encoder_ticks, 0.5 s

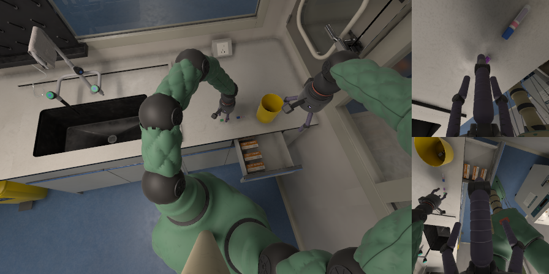R joints -22 16 23 90 -21 61 34, 492 -47 1226, 0 0 -100, 0 -100 0, 102. L joints 15 42 39 70 -41 30 38, 535 251 866, 0 0 -100, 27 -96 0, 51. Torso joints 392. Camera 24 34 1838, 32 22 -92, 56 -83 0
1799,2233,2308,3067,1803,2739,2435,102,2213,2530,2489,2845,1577,2388,2477,51,392

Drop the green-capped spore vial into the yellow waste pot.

1800,2234,2308,3067,1804,2739,2435,102,2215,2547,2488,2832,1573,2384,2475,51,392
